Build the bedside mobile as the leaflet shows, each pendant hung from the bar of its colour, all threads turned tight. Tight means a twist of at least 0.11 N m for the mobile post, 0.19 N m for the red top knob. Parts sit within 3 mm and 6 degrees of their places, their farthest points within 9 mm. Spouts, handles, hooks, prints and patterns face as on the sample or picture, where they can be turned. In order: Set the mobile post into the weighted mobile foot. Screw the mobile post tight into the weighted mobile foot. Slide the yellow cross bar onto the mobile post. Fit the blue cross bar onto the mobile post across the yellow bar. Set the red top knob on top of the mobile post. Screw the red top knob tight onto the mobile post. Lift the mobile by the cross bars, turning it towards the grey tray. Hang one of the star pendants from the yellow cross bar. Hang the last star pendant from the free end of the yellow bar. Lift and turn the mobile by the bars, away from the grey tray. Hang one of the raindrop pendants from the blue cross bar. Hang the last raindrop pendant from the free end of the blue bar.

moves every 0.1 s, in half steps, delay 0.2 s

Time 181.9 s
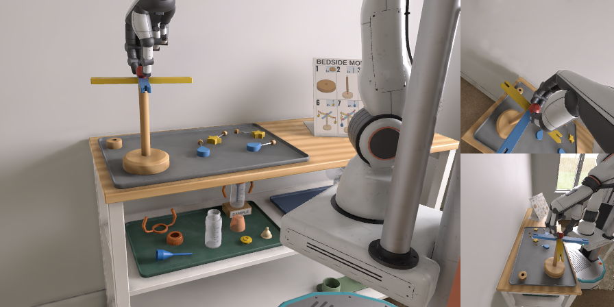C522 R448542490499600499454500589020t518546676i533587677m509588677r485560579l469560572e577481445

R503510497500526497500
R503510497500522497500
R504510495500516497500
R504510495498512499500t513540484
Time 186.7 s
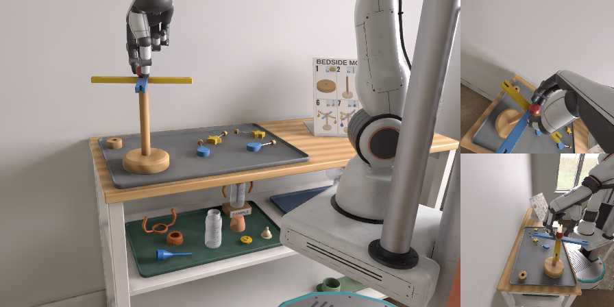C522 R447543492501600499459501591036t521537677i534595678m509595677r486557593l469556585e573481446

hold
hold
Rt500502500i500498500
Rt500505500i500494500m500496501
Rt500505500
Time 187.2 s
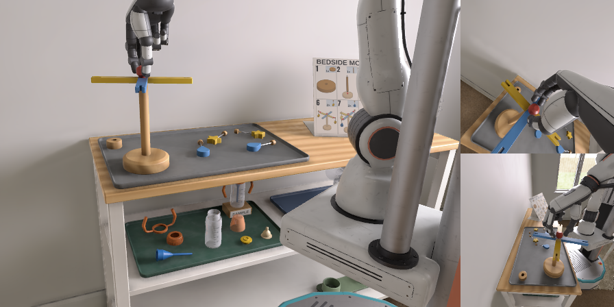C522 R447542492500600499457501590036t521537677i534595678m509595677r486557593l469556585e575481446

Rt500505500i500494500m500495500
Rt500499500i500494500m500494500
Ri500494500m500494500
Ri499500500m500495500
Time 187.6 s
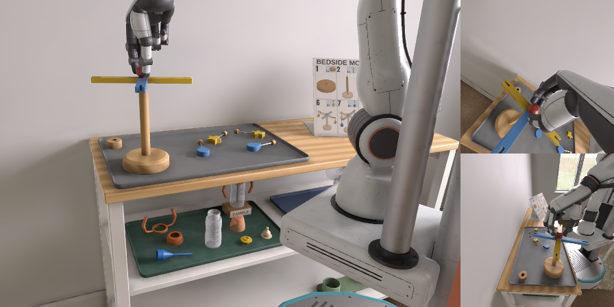C522 R447542492500600499457501590026t521541677i534588678m509590678r486557593l469556585e575481446

Ri499501499m500494499
Rt500506499i499495499m500498499
Rt501519495i498487497m500492496r500500497l501500497
Rt502530491i498482495m499487494r500500496l501501496
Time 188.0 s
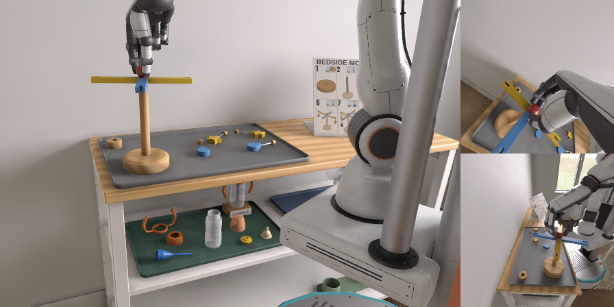C522 R447542492500600499457501590025t521540677i534587678m509585678r486557593l469556585e575481446

Rm499487494r500500496
Rt503530490i497483494m499486494r500500496l501501496
Rt503534488i496481493m499485493r500500496
Rt504538486i495479492m499483492r500501496l501501497
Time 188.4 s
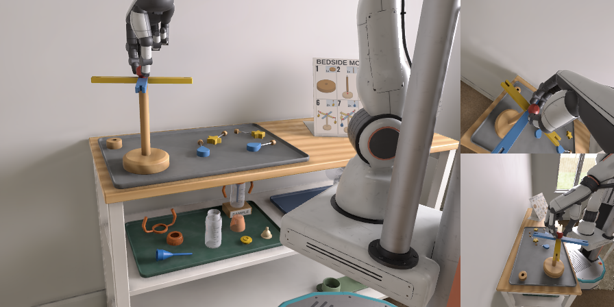C522 R447542492500600499457501590021t521542676i535584679m509584678r486557589l470557581e575481446

Rt504539485i495478491m499482491r500501496l500501497
Rr500501496l500501497
R502504494r500501496l500501497
R502506494
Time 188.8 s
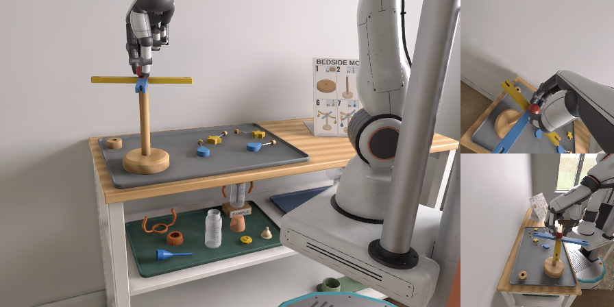C522 R447542492500600499457501590020t521543676i534585679m509584678r486558583l470558576e575481446

R502508494500504500500r499502498l500501497
R502508494500510500500
R501508493500516500500
R501508493500522500500r500501499
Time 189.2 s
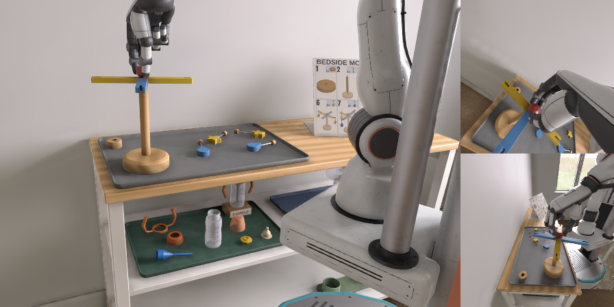C522 R447542492500600499459500591020t521543676i534585678m509584678r486560580l469559573e575481446

R502508494500524497500
R502508494500524497500
R502510494501524498500
R504510493501526498500t511538485i496480492
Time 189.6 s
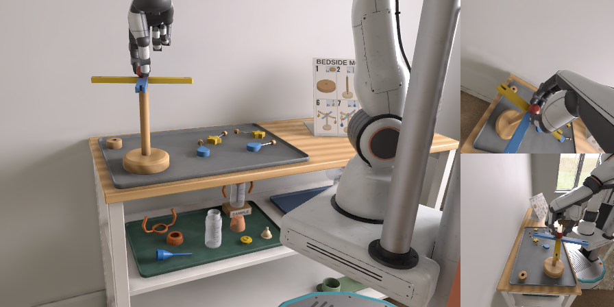C522 R447542492499600499473501596019t517543676i534583678m509584678r486561580l469560572e571482446

R504510493498526499500
R504510495498526499500
R504510495500526497500t515538485m499479490
R504512493500526497500
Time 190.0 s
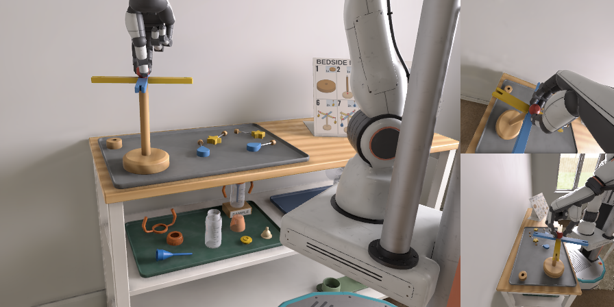C522 R447542492498600499491501600018t514544675i534583678m509585678r486561580l469560572e566483446

R505512494500520497500
R505512494500512497500t519538486
R505512494498508499500
R505512494498508499500t520538485m497478489
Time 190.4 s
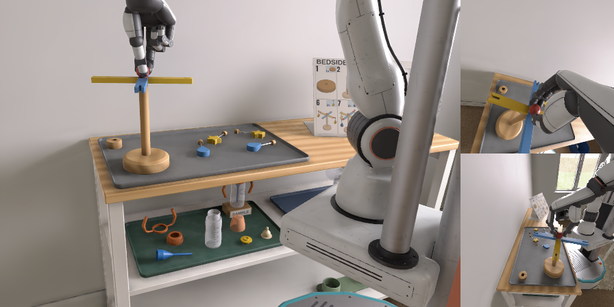C522 R447543492499600500506500600018t513545675i535582678m510586678r486561580l469560572e560485446

R504502498500500500500
Rt521538485
hold
Rt522539485
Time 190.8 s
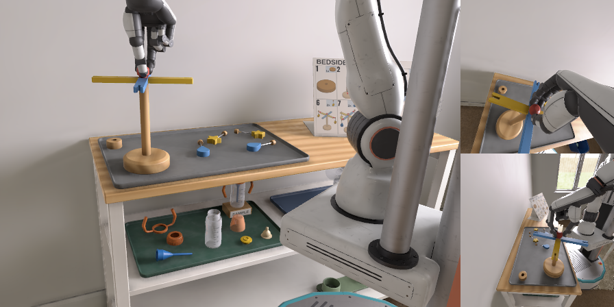C522 R447542492498600500505500600018t513544675i535582678m509585678r486561580l469560572e561485446

hold
R501504496501498498500t523538485m499480490
R501504496501486498500t523537486m499480491
R501504496500482500500t514523493i497489496m499488495
R501504496502490501500t501504499i499498499m499498499
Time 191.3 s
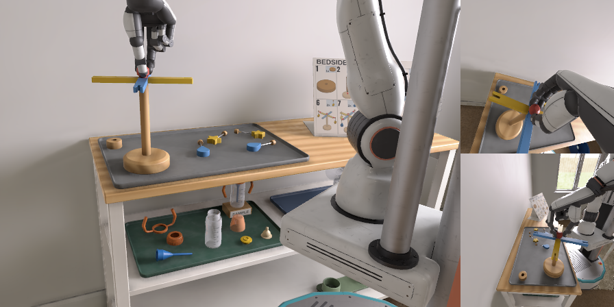C522 R447542492499600500502500600018t515544676i535582678m509585678r486561580l469560572e561484446

Rt498500500i500500499m500501500
Rt498499500i500501500m500502500
Rt500499500i500502500m500502500
Rt500499499i500502500m500503500
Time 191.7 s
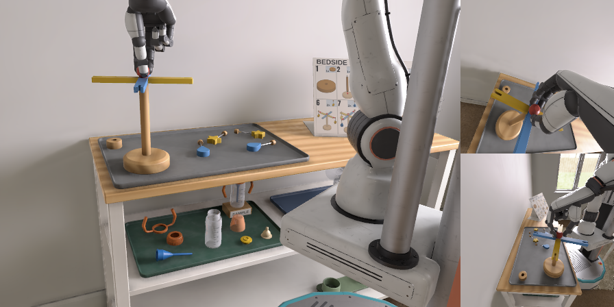C522 R447543492498600500494500600022t514542676i535584677m509586678r486561580l469560572e565483446

R502502494500500500500t503494500i500510500m500508500r500499502l501498503
Rt506488500i499515500m500512500r500495505l500498505
Rt506485501i499518500m500515500r500497508l501497508
Ri499514500m500514500r500499505
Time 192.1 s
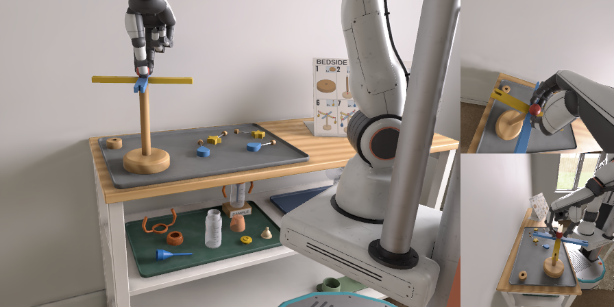C522 R447543492499600500495500600033t516537676i535591678m509592678r486560581l469558574e564483446

Rr500500503l500500504
R501500496t501499500r500500503l500500502
Rr500499504l500500502
Rr500500503l501500502
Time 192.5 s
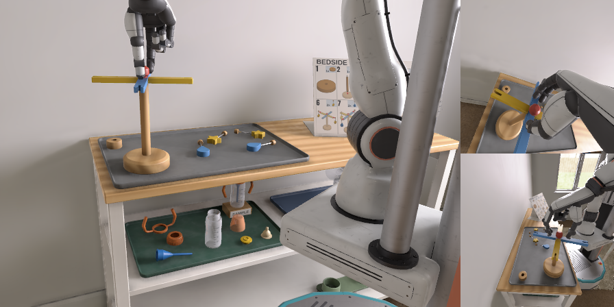C522 R447543492498600500495500600062t520524676i534608678m509608678r486557588l469556581e565483446

Rr500500503l501500502
hold
Rr500500502l500499501
Rl500499501
R502500494500494500500
R502500494500476500500
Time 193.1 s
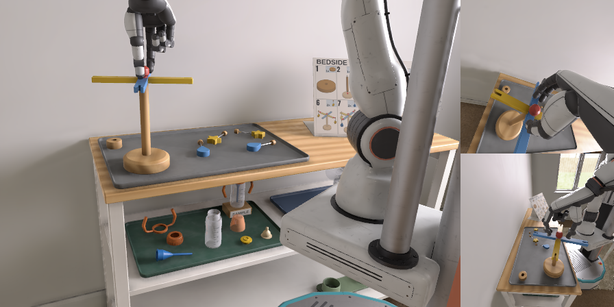C522 R447543492498600500495500600062t521525676i534608678m509609678r486557593l470556584e564483446

R504498495501458498500
R504498495501442498500
R502496494500430500500
R502496494499428502500
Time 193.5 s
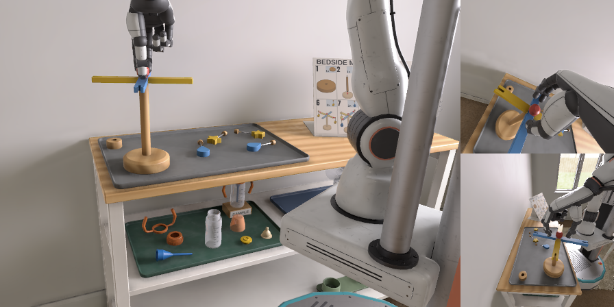C522 R447543492499600500478500598062t521525676i534608678m509609678r486557594l470555585e569482446

R504496495499434502500
R504498495500446503500
R501498496500464503500
R500502494
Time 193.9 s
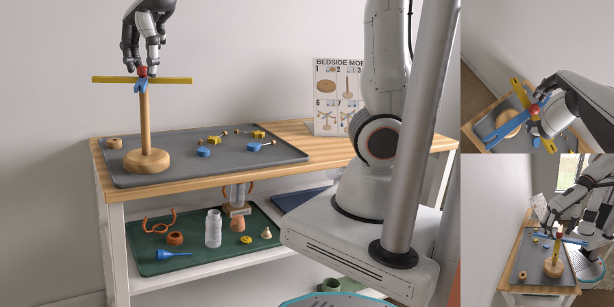C522 R448542492501600499433501574062t521525676i534608678m509609678r486557594l470555585e581480446

R498506496
R497512497
R496520499
R498526496
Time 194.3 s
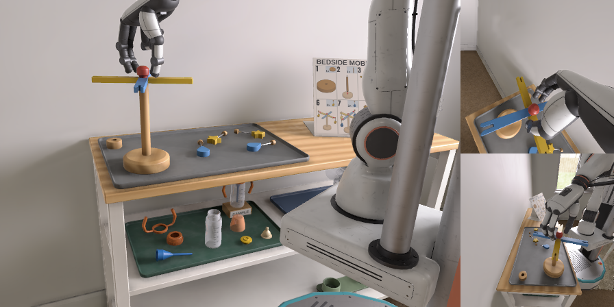C522 R447543492500600499422501562062t521525676i534608678m509609678r486557594l470555585e583480446

R501528496
R501528496
R501528496
R501524493
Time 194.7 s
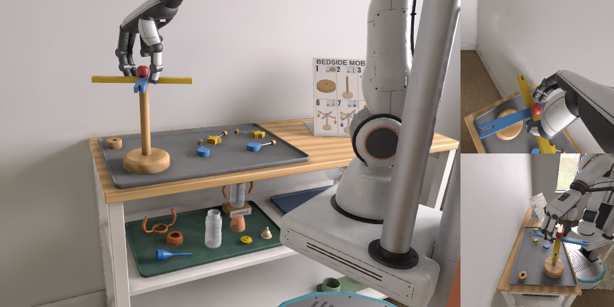C522 R447547493500600499422501562062t521525676i534608678m509609678r486557594l470555585e583480446

R501518493t500504500i500496500m500496500
R502514494t500505500m500495500
R502508494i500496500
Rt500504500i500496500m500495500
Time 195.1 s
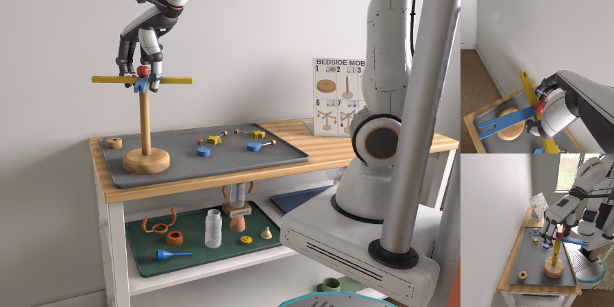C522 R446552493500600499422501563061t521525676i534607678m509608678r486557594l470555585e582480446

Rt500503500i500496500m500495500
Rt500503500i500496500m500495500
Rt500503500i500496500m500495500
Rt500503500i500496500m500495500
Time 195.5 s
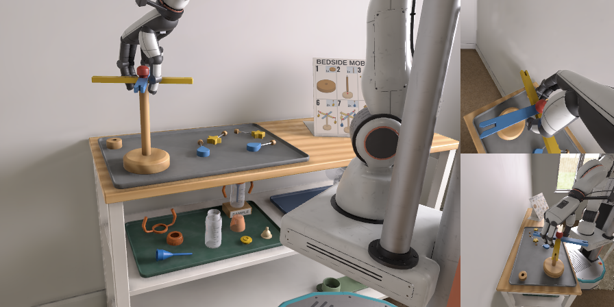C522 R447553493500600499422501563049t521531676i534601678m509601678r486557594l470555585e582480446

Rt500504500i500496500m500495500
Rt500504500i500496500m500495500
Rt500504500i500496500m500495500
Rt500499500i500496500m500495500
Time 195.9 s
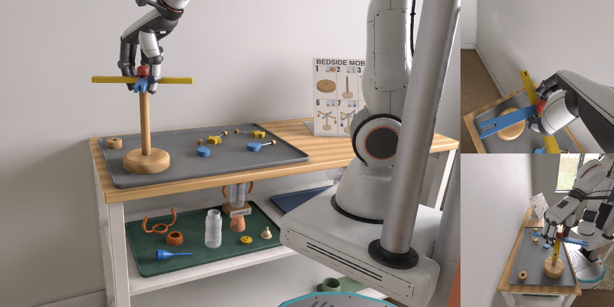C522 R447553493500600499422500563039t521535676i534596678m508594678r486557594l470555585e582480446

Ri500501500m500495500
Rm500495500
Rm500494500
Rm500494499
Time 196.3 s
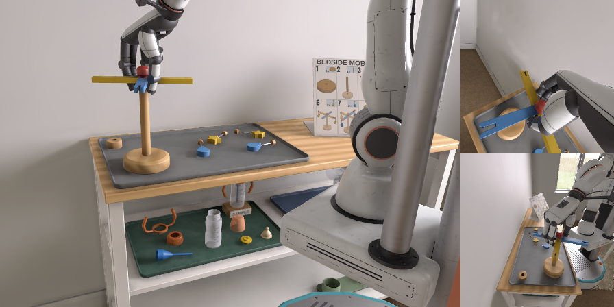C522 R446553493500600499422500563036t522534677i534593678m509589678r486557594l470555585e582480446

Rm500493499
Rm500493499
Rm500493499
Rm500492499
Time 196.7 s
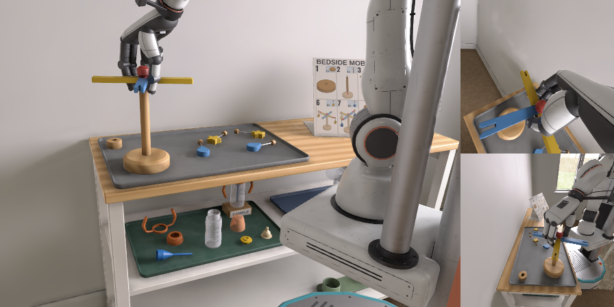C522 R446553493500600499422501562035t522534677i534595678m509585679r486557594l470555585e582480446

Rt500504500m500496498
Rt501518497i499493499m499490495r500501497l501501498
Rt502530492i498487497m498485492r500500496l501501496
Rt503534489i498485496m498481491r500500496
R501498496502500501500r500500496l501501496
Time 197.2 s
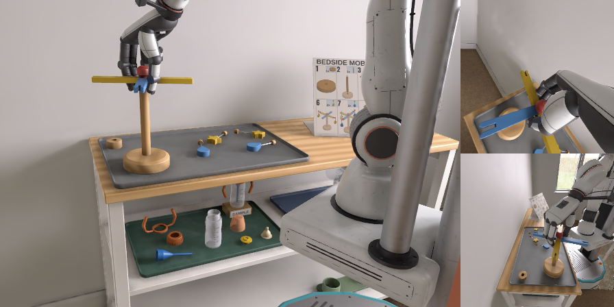C522 R446554493500600499422501562028t522538676i533592677m509582679r486557592l470556583e582480446

Rt503532490i499487496m499480491r500500496l501501497
Rr500500496l500501497
R501492496r500501496l500500497
R501486496500500500500m498482492r499501496l500501497
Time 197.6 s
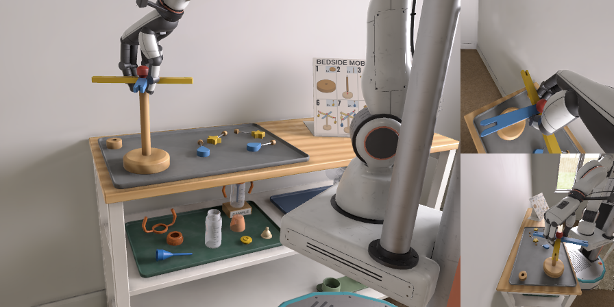C522 R446554493500600499421500562024t522540676i533590677m509581678r486557587l470557579e582480446

R504480495502498501500
R507476495502494501500r499501497l500501497
R508472496502486501500
R514476499502478501500t503533489r500502498l500501498
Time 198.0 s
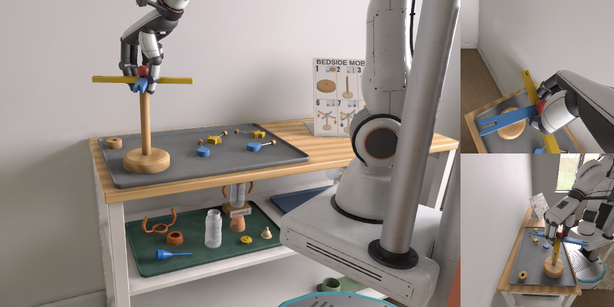C522 R447554493500600499421501561024t522539676i533589677m509580678r486558583l470558575e583480446

R521470500500472500500
R523474501500468500500
R523482501500464500500r499502499
R523490501500464500500
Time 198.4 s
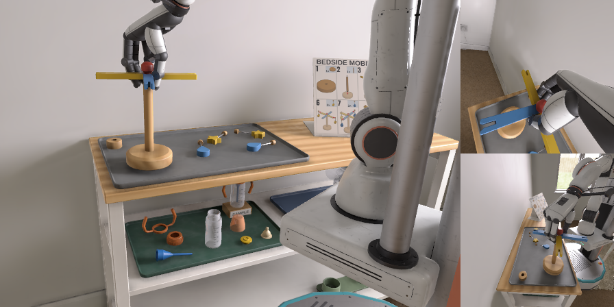C522 R450551493500600499413500549024t523539676i533589677m508580678r486559580l469559573e586480445

R524488502499464502500
R526488501499464502500
R524488499498466499500
R523490501498466499500
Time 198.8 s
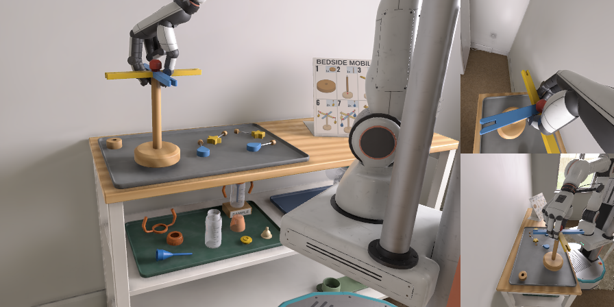C522 R455550495499600500402499519024t523539676i533590677m508580678r485561580l469559573e590480444

R523488501498464499500
R521492500500468500500
R517494499500474500500
R513500497498482499500
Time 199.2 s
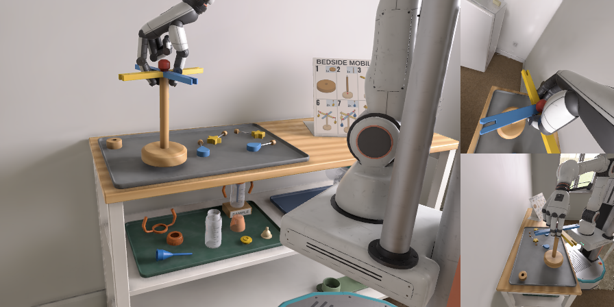C522 R459550496499600499400499496024t523539676i533590677m508580678r485561580l469559573e589480445

R510504498498488499500
R505506497498494499500
R502504494
R502502494
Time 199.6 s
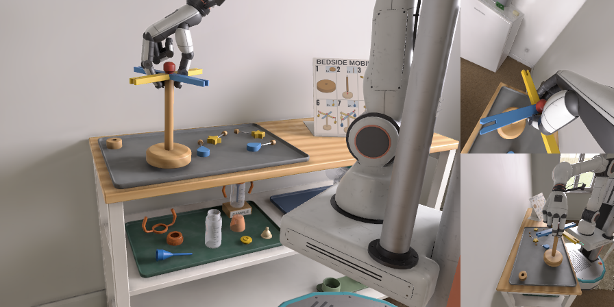C522 R462552497499600499402499481024t523539676i533590677m508580678r485561580l469559573e587480446

R502502494
R502504494
R504504495
R504504495
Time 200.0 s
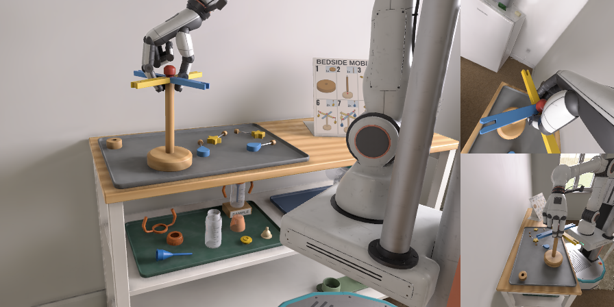C522 R462553497499600499402499480024t523540676i533590677m508580678r485561580l469559573e586480446

hold
hold
R503492497
hold
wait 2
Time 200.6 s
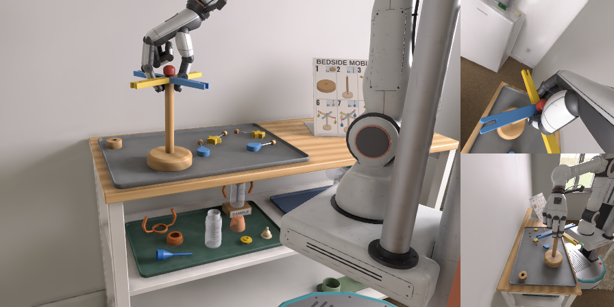C522 R462553497500600499402499480024t523540676i533590677m508580678r485561580l469559573e586480447

R503492497
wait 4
R502504494t501518495i499493498m500490496
Rt500502500i500499500m500499500r501500500l499500500
Rt500499500i500501500m500501500
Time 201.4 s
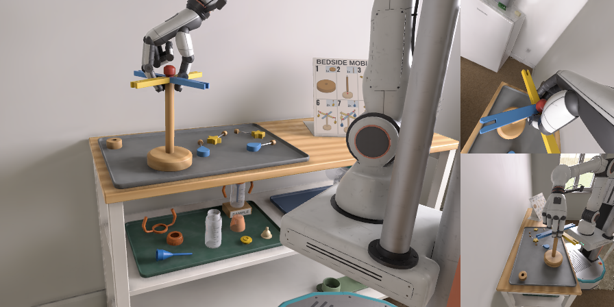C522 R462553497499600499402499480024t523540676i533590677m508580678r485561580l469559573e586480447

Rt500498500i500501500
Rt500498500i500501500m499500499
Rt500497500i500501500m499501499r499500500l501500500
Rt499492500i501508500m499510499r499498503l502498503
Rt499488500i501516500m500519498r499499505l501499505
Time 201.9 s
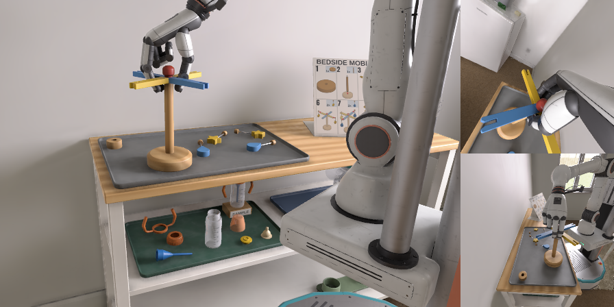C522 R462554497499600499402499480030t523538676i532594677m509584679r486561580l468559573e586480447

Rt499488500i502521500m500524498r500499504l501498507
Rt499494501i501511501m501518500r500498509l501499503
Ri500501500m501506501l501500502
Ri500494500r500499507l501500502
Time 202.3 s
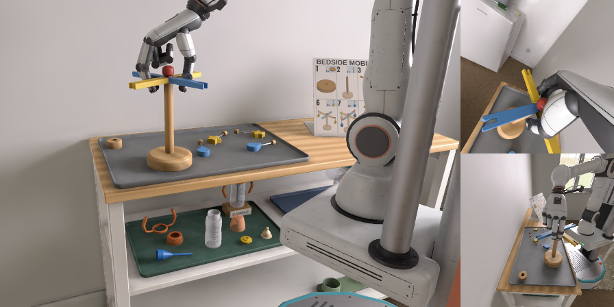C522 R462554497499600499402499480059t522526676i533610677m508603677r485559584l469558578e586480447

R501500496i500495500
Rl500500502
Rl500500502
hold
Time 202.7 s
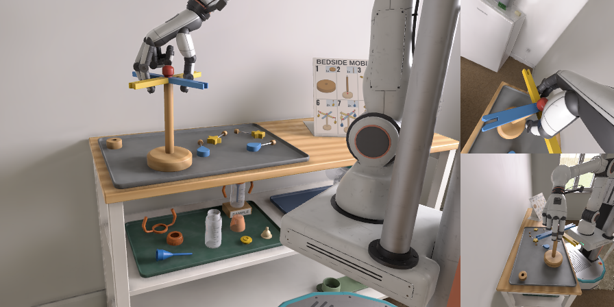C522 R462554497500600499402499480064t521524677i534609678m509609678r486557593l469557581e586480447

Rl501499502
hold
hold
R501498496l501499501
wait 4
R502498494
R502486494
R501470496
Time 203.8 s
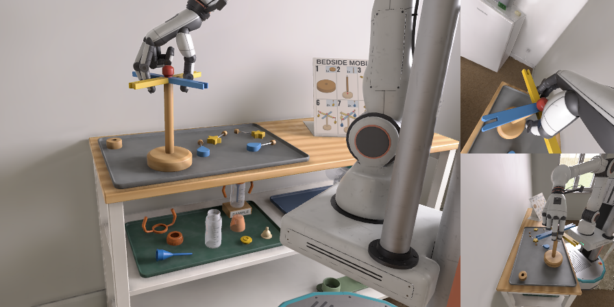C522 R462554497500600499402499480063t521524677i534608678m509609678r486557594l470555584e586480447

R501456496
R501452498502498501500
R503454505503498503500
R507458516505498507500t500503499i500497500m500498500
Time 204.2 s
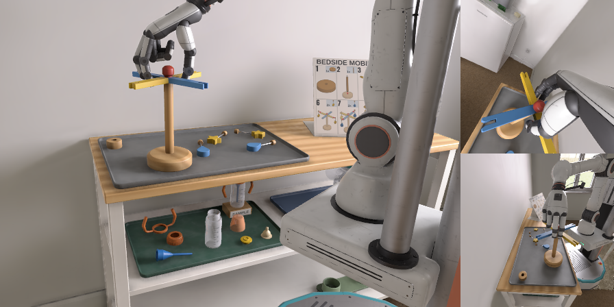C522 R462548497499600499402499480063t521524677i534608678m509609678r486557594l470555584e587480446

R516468537508496509500t500509499i500492500m500492500
R524478559511494515500t500512500i500488500m500489500
R528488578513492516500t500499500i499500500m500501500
R530494588514490517500t501507499i499496499m500497499r500500498l500500499
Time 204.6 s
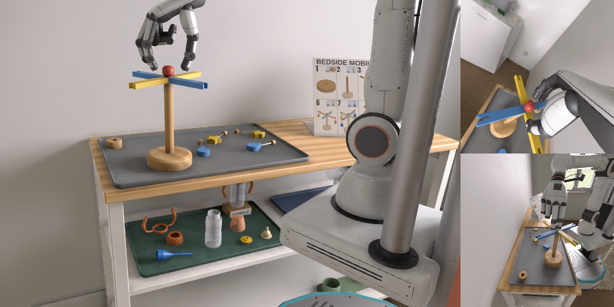C522 R463539502495600503403495478056t521528676i534605678m509606678r486557594l470555584e588480446

R531500591514490517500t500501500i500497500m500498500r500500501l500500501
R533506588514490514500t500503500i501496500r500500501l500500501
R534516578512490510500t500502501i501498501m500496501r500500501
R533530567511492509500t500506499i500497499m500497499r500500499l500500499
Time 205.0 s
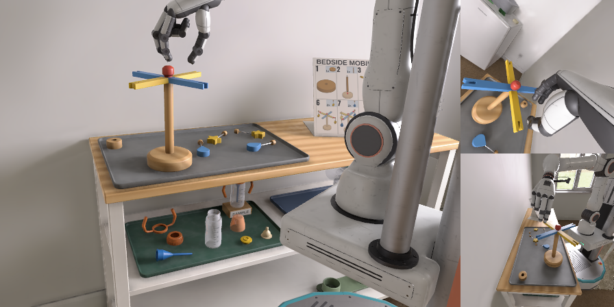C522 R468537522480597511406485470042t522536676i533598678m509600677r486557593l470555584e587480447

R532542553507492504500t501519496i499491498m499492497r500500496l501501496
R532554543506492500500t500502500i500498500m500499500r500500499l501500500
R532568530503494497500t500506499i499497500m500496500r500501498l501500499
R531580519501494496500t499490502i500505501m500503502r500500502l500500502
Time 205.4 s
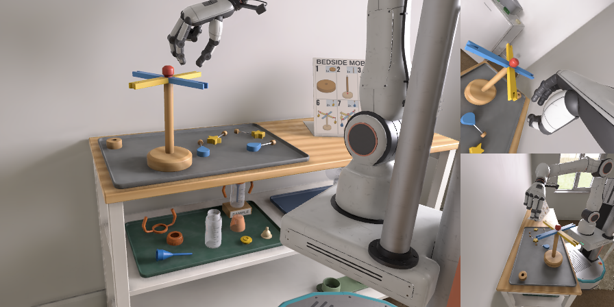C522 R474543537472595516410480462029t522543675i534593677m509595676r486557593l470556583e585480453

R529588509498494493500m500502501
R530596504496494489500
R530600502493494484500
R528598500490494481500
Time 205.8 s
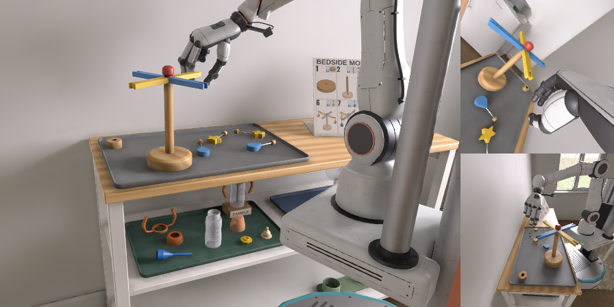C522 R481560543474595515411483458033t521540676i533595678m509595678r486557593l470556584e582481458

R528598500488494480500
R527592502490494481500
R522576502490494481500
R517562501490496484500
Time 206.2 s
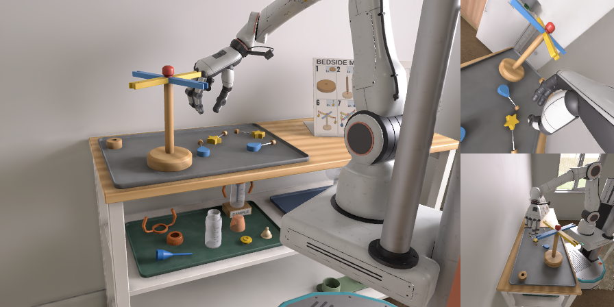C522 R487582544486599507412491454036t521538676i533596678m509595678r486557594l470556585e577484468

R511542499493498489500
R508524496498498493500
R505508497
hold
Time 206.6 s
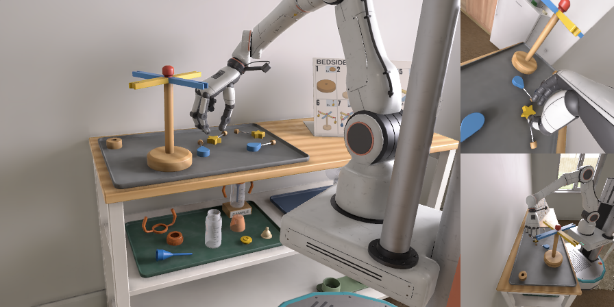C522 R492596544497600500412498452036t521538676i533596678m509595678r486557594l470556585e572488477

R501498498500500500500
hold
hold
R501502496
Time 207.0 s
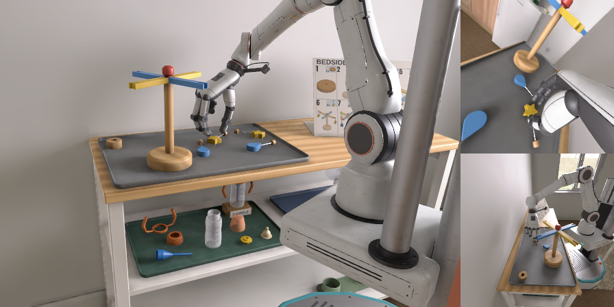C522 R492598544499600500413499451036t521538676i533596678m509595678r486557594l470556585e571489478

R501506496
R501512496
R503518497
R503522497500502500500
